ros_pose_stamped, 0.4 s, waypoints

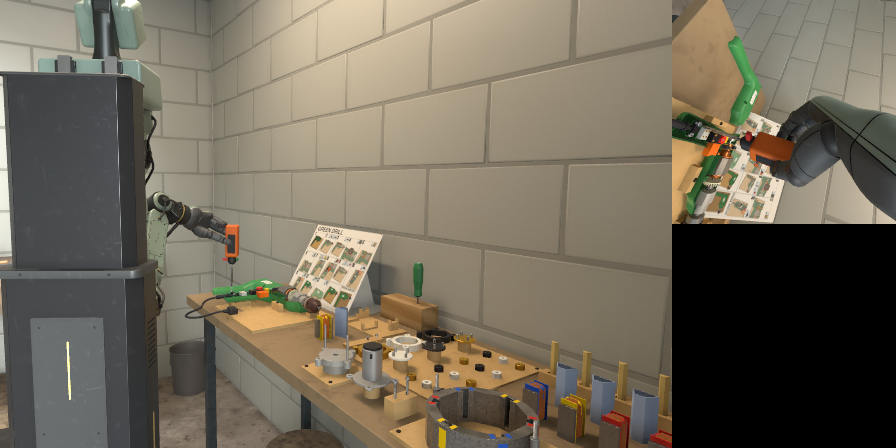R 550 -166 233, 0 -89 -46, 100 0 0, 36, tips 19 28 148, 31 83 150, 9 83 150, -13 52 67. Base. Camera -1029 -437 431, 99 -6 -9, -6 -100 1
pose: {position: {x: 0.5503, y: -0.1663, z: 0.2329}, orientation: {x: 0.604, y: 0.606, z: -0.366, w: 0.366}}
gripper: {position: 0.0355}
thumb: {thumb_x: 0.0193, thumb_y: 0.0283, thumb_z: 0.1485}
index: {index_x: 0.0308, index_y: 0.0828, index_z: 0.1500}
middle: {middle_x: 0.0090, middle_y: 0.0830, middle_z: 0.1502}
ring: {ring_x: -0.0134, ring_y: 0.0522, ring_z: 0.0669}
base: {forward: 0.0000, left: 0.0000, turn_left: 0.000}

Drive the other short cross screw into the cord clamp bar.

pose: {position: {x: 0.5516, y: -0.1665, z: 0.2230}, orientation: {x: 0.604, y: 0.606, z: -0.367, w: 0.366}}
gripper: {position: 0.0206}
thumb: {thumb_x: 0.0211, thumb_y: 0.0653, thumb_z: 0.1356}
index: {index_x: 0.0287, index_y: 0.0653, index_z: 0.1449}
middle: {middle_x: 0.0077, middle_y: 0.0638, middle_z: 0.1431}
